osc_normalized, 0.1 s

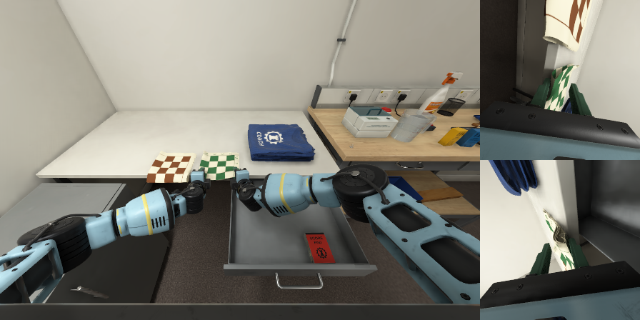R 645 22 876, 89 30 -35, -37 0 -93, 35. L 644 173 873, 92 6 -38, 38 -1 93, 38. Base. Head 0 42. Camera 139 0 1415, 74 0 -67, 0 -100 0

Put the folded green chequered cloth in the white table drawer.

[-0.007, 0.001, -0.013, 0.000, 0.000, 0.000, 0.52, -0.007, 0.001, -0.013, -0.002, -0.014, -0.014, 0.52, 0.000, 0.000, 0.000, 0.000, 0.000]
